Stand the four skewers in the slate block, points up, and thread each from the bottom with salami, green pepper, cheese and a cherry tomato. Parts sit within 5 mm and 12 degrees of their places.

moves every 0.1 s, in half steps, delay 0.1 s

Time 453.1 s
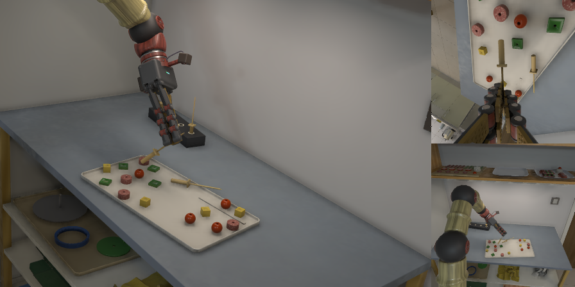C523 R494636579540569440545542579002e405524562

R492488564494476472500
R493488566498476473500
R493488566500474472500
R493488566502472473500
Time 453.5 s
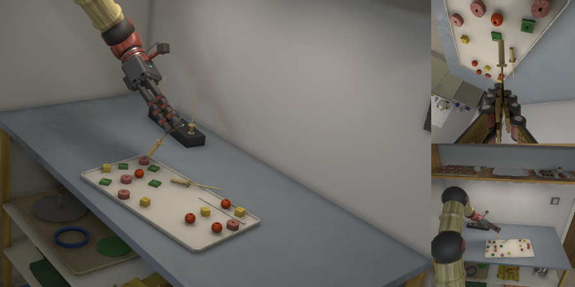C523 R492634593563556447539536585002e398526568

R494490564503472475500
R497490568507470477500
R499490568508470480500
R499490568508468480500
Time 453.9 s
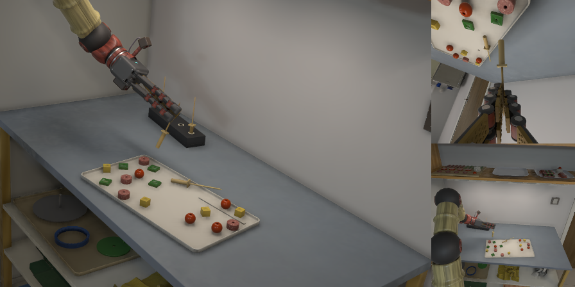C523 R492632608582544464526527593002e393527571

R499492566510468480500
R501492567511466483500
R503492568514466486500
R503492568513466488500
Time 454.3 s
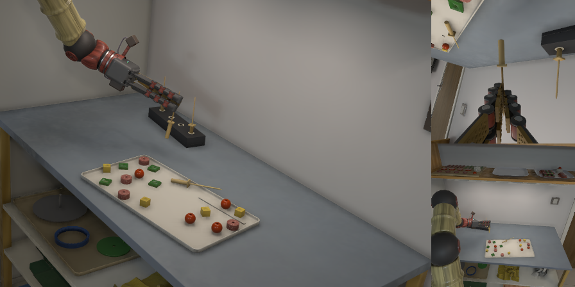C523 R492631624593534487507518598002e391529572

R505494569513466490500
R507494569514464493500
R509494570515464495500
R508494568514464497500
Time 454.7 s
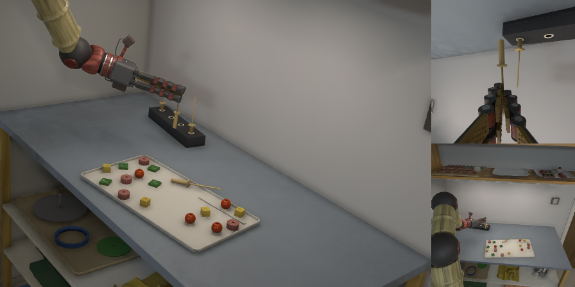C523 R493631640595528514483509598002e391531572

R509494564512466496500
R508498550512470498500
R505504536509476499500
R505508519
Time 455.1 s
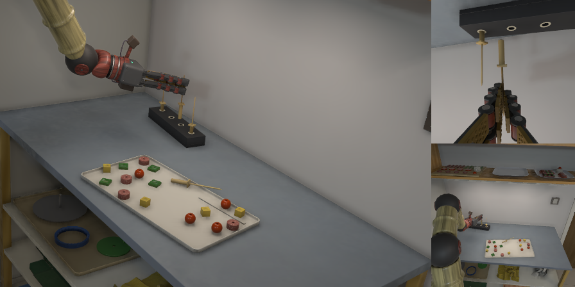C523 R494631653590524537461501592002e394534570

R504510506503496499500
R503506499
hold
hold
